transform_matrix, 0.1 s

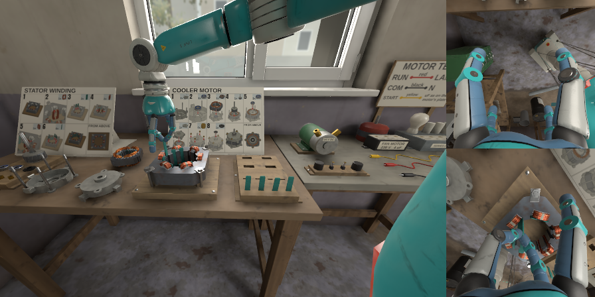R 583 -204 115, 1 2 -100, -69 -73 -2, 0, tips 0 -6 122, 78 0 121, 0 4 122, -75 0 122. L 464 168 419, 0 0 -100, 0 -100 0, 126, tips 0 73 123, 73 0 123, 0 -73 123, -73 0 123. Head -41 26. Camera 146 -61 289, 67 -59 -44, -66 -75 0
right matrix: 0.728 -0.685 0.013 0.583 -0.685 -0.728 0.018 -0.204 -0.003 -0.023 -1.000 0.115; gripper: 0.000; thumb: 0.000 -0.006 0.122; index: 0.078 0.000 0.121; middle: 0.000 0.004 0.122; ring: -0.075 0.000 0.122
left matrix: 1.000 0.000 -0.002 0.464 0.000 -1.000 -0.001 0.168 -0.002 0.001 -1.000 0.419; gripper: 0.126; thumb: 0.000 0.073 0.123; index: 0.073 0.000 0.123; middle: 0.000 -0.073 0.123; ring: -0.073 0.000 0.123
head: -0.721 0.458

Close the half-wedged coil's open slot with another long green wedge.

right matrix: 0.728 -0.685 0.013 0.583 -0.685 -0.728 0.019 -0.204 -0.003 -0.023 -1.000 0.112; thumb: 0.000 0.018 0.102; middle: 0.000 -0.029 0.089
left matrix: 1.000 0.001 -0.002 0.464 0.001 -1.000 -0.001 0.168 -0.002 0.001 -1.000 0.419
